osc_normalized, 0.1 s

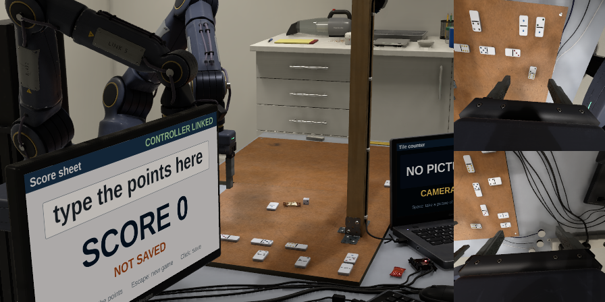R 445 -291 199, 0 0 -100, 0 -100 0, 110. L 413 -59 123, 0 0 -100, -100 0 0, 80. Camera 1062 -1604 647, -35 90 -26, 93 36 -2

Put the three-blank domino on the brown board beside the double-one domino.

done
